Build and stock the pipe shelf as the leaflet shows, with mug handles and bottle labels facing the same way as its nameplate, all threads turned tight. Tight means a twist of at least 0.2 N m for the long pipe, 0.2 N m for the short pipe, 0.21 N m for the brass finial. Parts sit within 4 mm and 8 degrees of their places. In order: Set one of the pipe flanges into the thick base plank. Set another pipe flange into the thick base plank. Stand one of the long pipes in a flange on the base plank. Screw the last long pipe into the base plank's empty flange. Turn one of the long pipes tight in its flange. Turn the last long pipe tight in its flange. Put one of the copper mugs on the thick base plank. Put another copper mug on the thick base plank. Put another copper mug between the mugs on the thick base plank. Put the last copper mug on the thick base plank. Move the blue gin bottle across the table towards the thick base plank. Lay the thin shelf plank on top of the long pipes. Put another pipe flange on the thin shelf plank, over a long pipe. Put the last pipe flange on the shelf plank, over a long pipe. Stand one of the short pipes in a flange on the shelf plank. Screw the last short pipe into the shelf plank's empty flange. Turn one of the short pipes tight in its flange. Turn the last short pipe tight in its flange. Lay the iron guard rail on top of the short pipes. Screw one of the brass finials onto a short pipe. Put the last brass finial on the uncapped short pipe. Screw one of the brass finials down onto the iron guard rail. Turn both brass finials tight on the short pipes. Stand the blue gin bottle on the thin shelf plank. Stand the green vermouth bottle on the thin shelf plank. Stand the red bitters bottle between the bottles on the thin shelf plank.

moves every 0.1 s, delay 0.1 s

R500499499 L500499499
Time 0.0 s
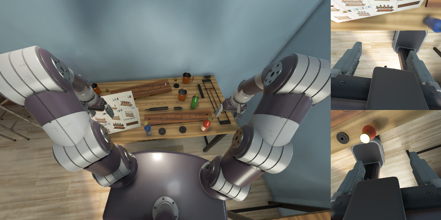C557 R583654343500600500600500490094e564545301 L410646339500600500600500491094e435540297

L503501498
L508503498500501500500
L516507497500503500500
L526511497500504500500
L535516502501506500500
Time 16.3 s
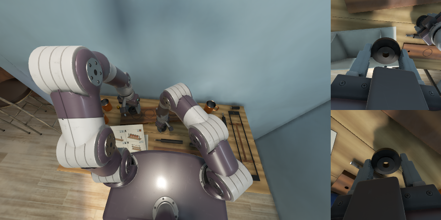C557 R491709348500600499568501573057e507588324 L450649348500600500598500479058e451540300

R524495525500510500500 L482528519
R529494530501512500500 L478534523
R531493532501512500500 L477536524
R533492533500513500500 L476537524
R533492534500513499500 L476537524
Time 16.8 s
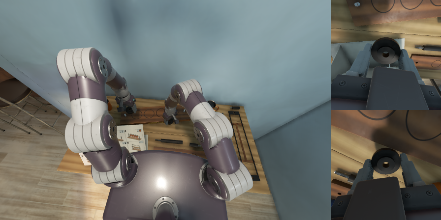C557 R505706363499600499581501559057e517588330 L439666359500600499598500479058e446550317

R533492534501514499500 L475537525
R533492534501514500500 L476537525
R533493533501513500500 L476536525
R532493533501513500500 L476536524
R531493531501512499500 L477535523
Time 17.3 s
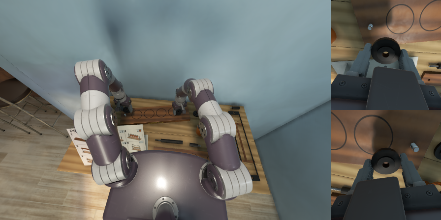C557 R522703381499600499593501537057e530592336 L426686372500600499598500479058e436569332

R527493526500511499500 L480531521
R521495520500509500500 L483524518
R514496514501506500500 L488516511
R509497509501503500500 L493510506
R505497503 L497503503
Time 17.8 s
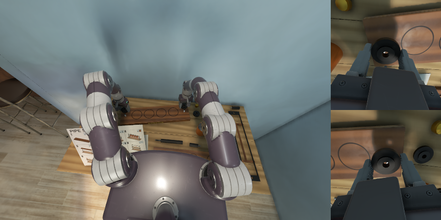C557 R533701392500600500598500522057e538599339 L417700381500600500598500479058e430587340

hold
hold
hold
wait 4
L500497499
hold
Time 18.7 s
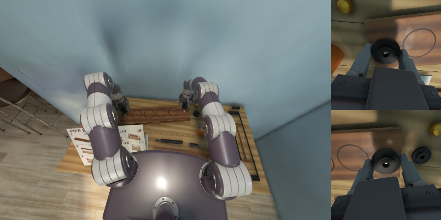C557 R533701393500600500598500521057e539600339 L416701382500600500598500480058e429589340

hold
hold
R501501495 L501501495
R501504490 L500505490
R502507485 L499508485
R502509484 L499509483
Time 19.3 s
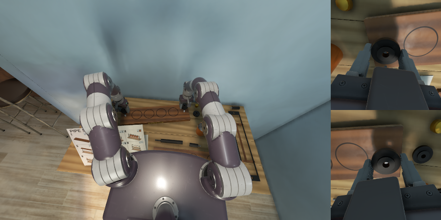C557 R533702391500600500598500521057e539599339 L416702380500600500598500480058e429589340

R502509487 L500509487
R501508493 L500508492
R501507497 L500507497
R501506498 L501505498
R501502499500501501500 L501502499
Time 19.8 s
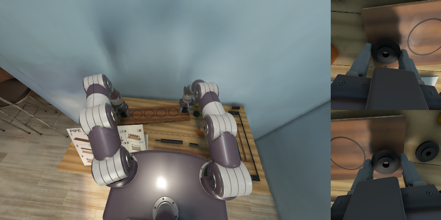C557 R534707387500600500598500521057e539600339 L415708376500600500598500480058e428591340

hold
R501498498500500500500
R501499498
hold
L501499499
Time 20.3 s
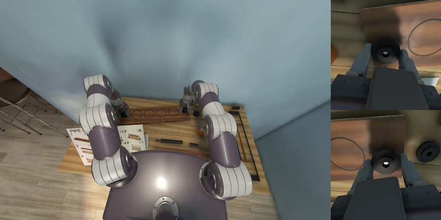C557 R534708387499600499598501521057e539600339 L415708376500600500598500480058e428592340

R501501499 L501501499
R501505499 L501505499
R501509499 L501508499
R501510499 L501509500
R501508499 L501507500
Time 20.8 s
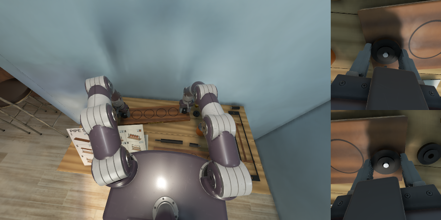C557 R534711387499600499598501521057e539603339 L415711376500600500598500480058e427594341

R501505499 L501504499
hold
L501499499
hold
hold
R501499499
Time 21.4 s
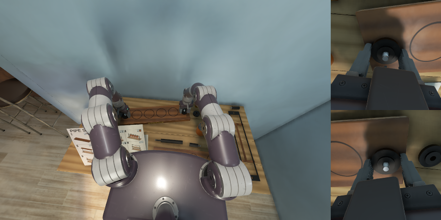C557 R534713387499600500598501521057e539605340 L416713376500600500598500480058e427596341

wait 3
R501499499500500500512 L500500499500500500512
hold
hold
R500499499
L501497499
R500498499 L501492499
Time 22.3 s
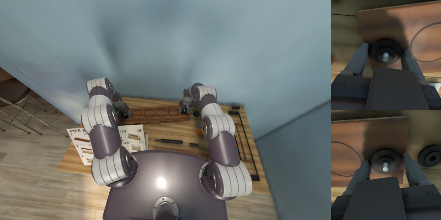C557 R534713387499600499598501521069e539605339 L415714376500600500598500480070e427597341

R501495499 L503484499
R501490498 L506475499500501500500
R501485498 L516470500499505500500
R502480498 L532472500498510500500
R506476499 L545478500498515500497
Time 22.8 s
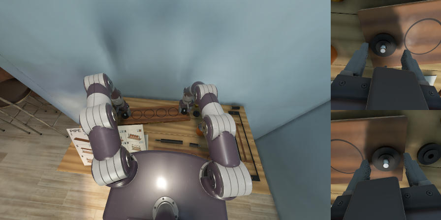C557 R534710387499600500598501521069e539602339 L418705376500600500597500477070e430589340

R513475498 L552487497498517500500
R520478497 L555493495497518499500
R526486497 L556497492497519499500
R528496496 L554499490497519498496
R525504496 L554500486497519498500
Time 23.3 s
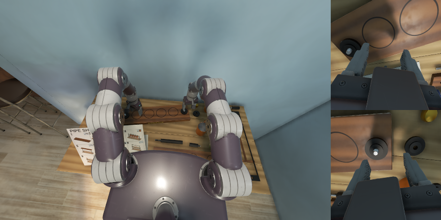C557 R541699386499600500598501521069e544592338 L444698375499600496586499449067e447582340

R519509497 L554500483497519498500
R513512498 L552499481497520498500
R509510498 L551499478497520498496
R505506498 L549499475497520497500
R503503498 L548500472497520497500
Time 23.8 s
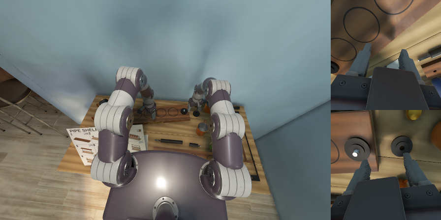C557 R550704386499600499598501521069e549596338 L471698366498600491563494422059e465580338

L546500469496520497500
R500500499 L544500466496520497496
L543499463496521496500
L540499461497521496494
L538500459497522496500
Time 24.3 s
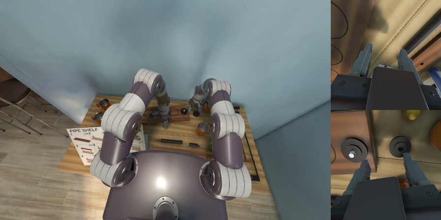C557 R551705385499600499598501521069e549597338 L494698350498599486530487406055e482579331

L534502459496521496500
L528504464496517496500
L520505470497514497500
L513504479498510498500
L507502487499506498500
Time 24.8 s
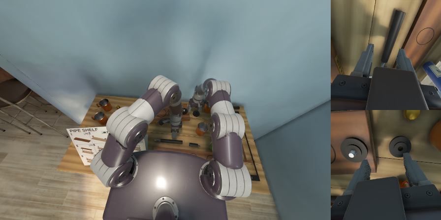C557 R551705386499600499598501521069e549597339 L510700332498598481497481402049e494579322

L502501494
L500500498
hold
hold
hold
hold
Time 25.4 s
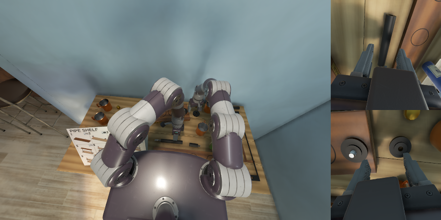C557 R551705386499600499598501521069e549597338 L512701329498598480491480402049e496580321

R498499499 L498500499
hold
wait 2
L499503498
L499508497
L499517495
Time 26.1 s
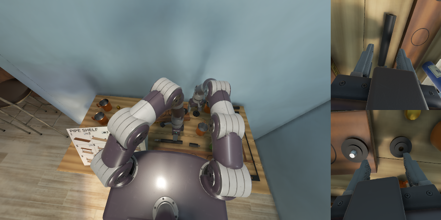C557 R551705386499600499598501521069e549597338 L512701329498598480491480402049e496580321

L499524494
L498528493
L498528493500500500500
L498523494
L499517496
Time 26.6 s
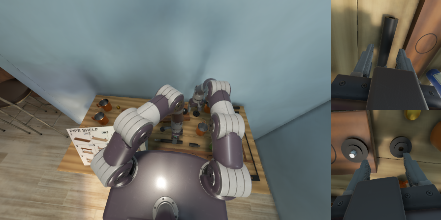C557 R551705386499600499598501521069e549597338 L512714326498598480491480402049e499591322

L499511497
L499508497
L500504498
hold
hold
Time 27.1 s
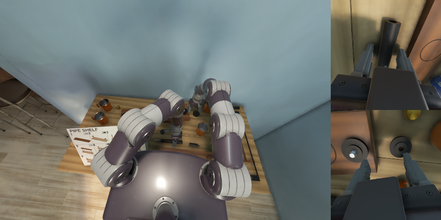C557 R551705386499600499598501521069e549597338 L511720325498598480491480402049e500597323

L499499499500500500464
hold
hold
hold
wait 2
L499494501
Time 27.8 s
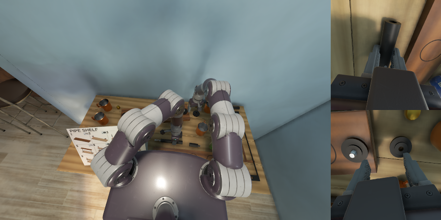C557 R551705386499600499598501521069e549597338 L511720325498598480491480402026e500597323

L499487502
L500476505
L500468507500498500500
L501471508499488499500
L501479508498477498500
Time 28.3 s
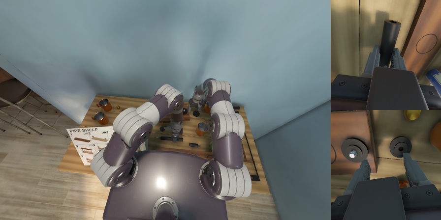C557 R551705386499600499598501521069e549597338 L512710327499598480494480402026e498589322

L501486508497468497500
L501489509497463496500
L501490510497462496500
L501490511497462496500
L501490511496461497500
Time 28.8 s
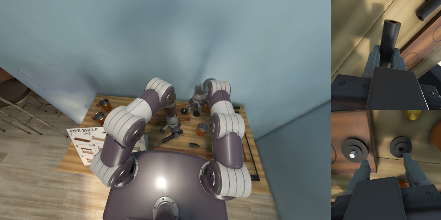C557 R551705386499600499598501521069e549597338 L513704332518596481551474418026e490583324

L501491511495461497500
L501490510492463495500
R499498498 L501490510489464494500
R499495495499504502500 L501490510486464493500
R498492491497509504500e502498499 L501490510486464493500e487499511
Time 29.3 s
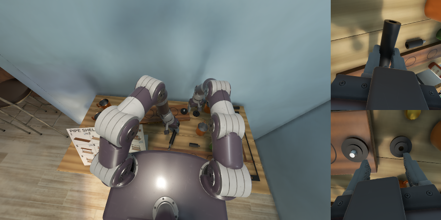C557 R551705385499600499598501520069e549596338 L514700338537592486588460474026e482581326

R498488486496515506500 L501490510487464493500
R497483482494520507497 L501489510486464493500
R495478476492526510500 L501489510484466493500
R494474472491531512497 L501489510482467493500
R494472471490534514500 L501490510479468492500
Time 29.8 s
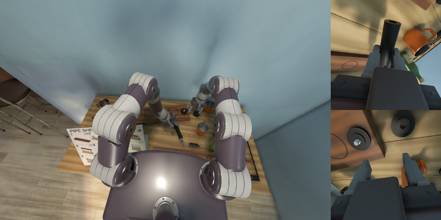C557 R549697376484598492598515484063e553589336 L515695345555583493577453543026e476581329

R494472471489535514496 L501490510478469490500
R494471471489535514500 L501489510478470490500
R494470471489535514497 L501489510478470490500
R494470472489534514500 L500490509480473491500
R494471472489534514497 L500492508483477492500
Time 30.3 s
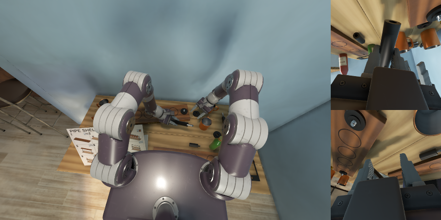C557 R546682362456590494564526427056e562575327 L516690350571570498531472591026e470582334

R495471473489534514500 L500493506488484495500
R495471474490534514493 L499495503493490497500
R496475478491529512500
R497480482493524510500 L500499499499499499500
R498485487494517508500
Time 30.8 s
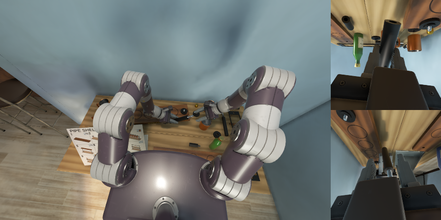C557 R544669350438578511507520402046e568563315 L516688353575566503509485598026e467583336

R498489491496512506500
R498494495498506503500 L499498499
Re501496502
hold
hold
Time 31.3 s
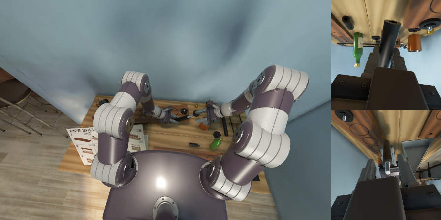C557 R544665347435574517491515402046e570559311 L516688353575566502509486599026e468583336

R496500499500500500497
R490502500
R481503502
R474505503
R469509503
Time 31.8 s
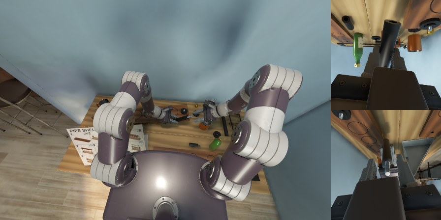C557 R538667348435574517491515402043e567560312 L516688353575566502509486599026e467583336

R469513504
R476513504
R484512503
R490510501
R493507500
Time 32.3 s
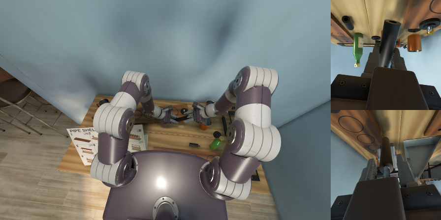C557 R526673350435574517491515401043e560564318 L516688353575566502509486599026e468583335

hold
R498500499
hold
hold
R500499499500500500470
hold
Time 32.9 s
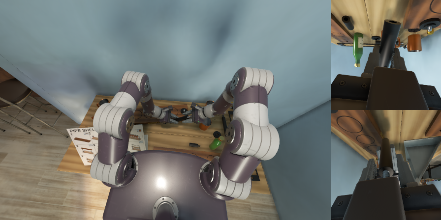C557 R525675350435574517491515402043e559566319 L516688353575566502509486599026e468583336

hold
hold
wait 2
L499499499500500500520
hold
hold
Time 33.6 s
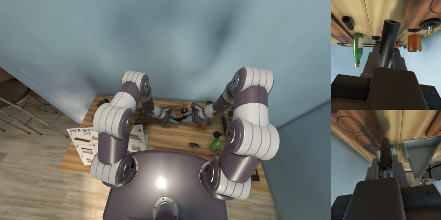C557 R525675350435574517491515402026e559566319 L516688353575566502509486599043e468583335

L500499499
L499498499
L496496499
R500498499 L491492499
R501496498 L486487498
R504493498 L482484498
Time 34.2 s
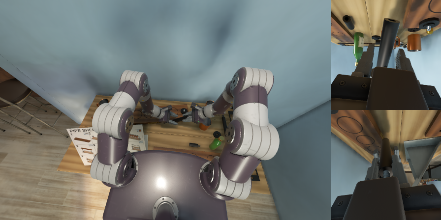C557 R525675350435574517491515402026e559566319 L514687353575566502509486599046e466582335

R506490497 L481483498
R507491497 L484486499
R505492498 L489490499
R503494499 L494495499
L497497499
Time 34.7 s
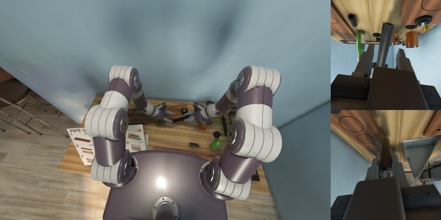C557 R528672350435574517491515402026e560563317 L506679353575566503509486599046e460575334

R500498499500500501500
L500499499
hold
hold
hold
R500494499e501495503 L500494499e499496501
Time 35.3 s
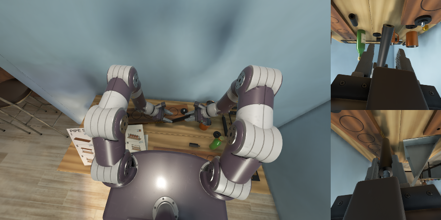C557 R528671349435574517491515401026e561563317 L506679353575566502509486599046e459574333

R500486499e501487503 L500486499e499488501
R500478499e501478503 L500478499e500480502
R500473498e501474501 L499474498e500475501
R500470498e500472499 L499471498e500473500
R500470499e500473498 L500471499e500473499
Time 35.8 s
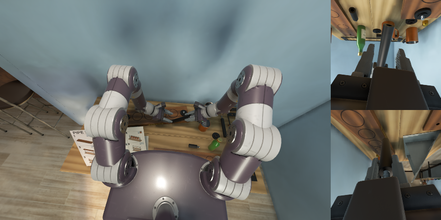C557 R529671349435574517491515401026e561563317 L506679352575566502509486599046e459574333

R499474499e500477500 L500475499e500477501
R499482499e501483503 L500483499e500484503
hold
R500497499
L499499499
